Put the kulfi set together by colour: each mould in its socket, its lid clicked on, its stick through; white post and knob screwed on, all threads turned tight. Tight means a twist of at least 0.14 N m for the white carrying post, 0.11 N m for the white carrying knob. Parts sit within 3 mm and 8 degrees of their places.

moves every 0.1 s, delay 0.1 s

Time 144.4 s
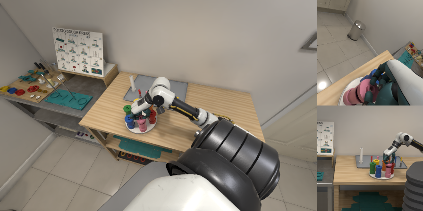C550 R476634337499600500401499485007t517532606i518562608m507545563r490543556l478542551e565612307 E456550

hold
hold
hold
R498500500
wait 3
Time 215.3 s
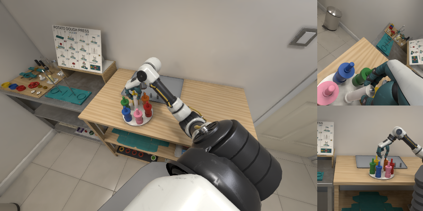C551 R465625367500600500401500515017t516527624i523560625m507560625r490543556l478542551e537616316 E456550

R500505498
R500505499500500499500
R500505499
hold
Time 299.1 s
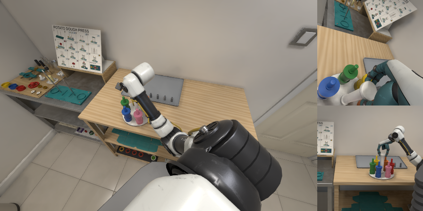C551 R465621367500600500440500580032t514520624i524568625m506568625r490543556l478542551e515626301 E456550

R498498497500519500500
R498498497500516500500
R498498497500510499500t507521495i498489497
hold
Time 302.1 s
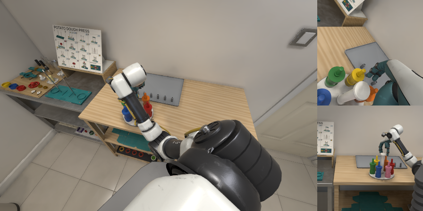C550 R469618368500600501481500598064t514506624i524585625m506586625r490541559l478541554e503625297 E456550

R525489507500482500500m500501500r500500502l500499503
R525489507500482500500
R523489507500482501500r500500502l500500502
R521490506500483501500t501501500r500500502
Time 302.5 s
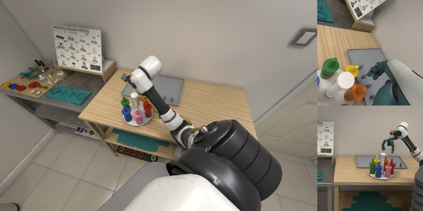C551 R479614372501600501456499590070t514504624i524589625m506590625r490541563l478539558e526622309 E456550

R520490505499484500500r500500502
R517490505499486500500r500500502
R512490503500490501500
R506492502500494501500
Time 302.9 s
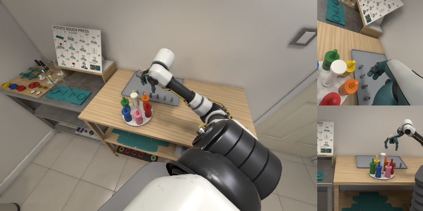C551 R487611374501600500438500579070t515504624i524589625m506590625r490541565l478539559e558605319 E456550

R502494500500497501500
hold
hold
hold
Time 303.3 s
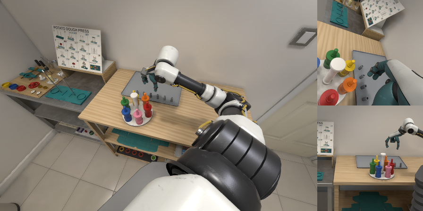C551 R488609375500600501435500576070t515504624i524589625m506590625r490541566l478539559e570592322 E456550

hold
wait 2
R498499500
R497499500
hold
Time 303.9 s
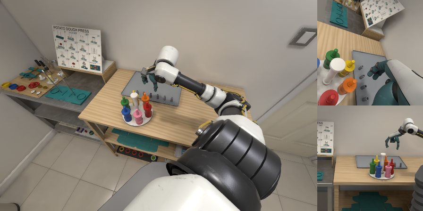C551 R488609375500600500435500576070t515504624i524589625m506590625r490541566l478539559e570592322 E456550

hold
hold
hold
hold
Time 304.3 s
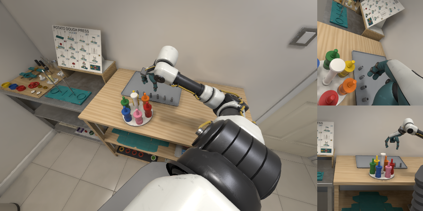C551 R488609375500600501435499576070t515504624i524589625m506590625r490541566l478539559e569594322 E456550

hold
hold
hold
hold
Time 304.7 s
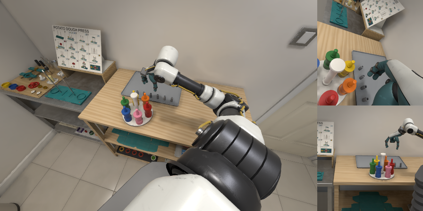C551 R488609375500600501435499576070t515504624i524589625m506590625r490541566l478539559e569594322 E456550

done
